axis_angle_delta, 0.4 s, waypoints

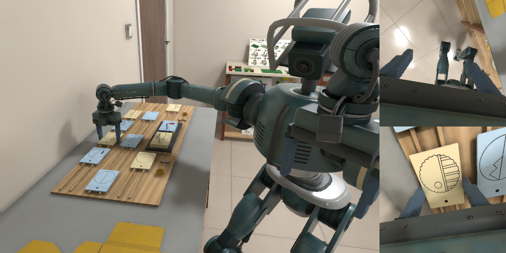R 398 -647 28, 1 1 -100, -67 74 0, 73. L 357 215 309, 0 0 -100, 0 -100 0, 110. Base. Camera 717 336 560, -55 -71 -43, -79 61 2

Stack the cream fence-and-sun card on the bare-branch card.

right position: -1.6 1.2 4.0; rotation: 0.02 -0.31 0.95 0.5; gripper: 6.3
base: 0.0 0.0 0.0
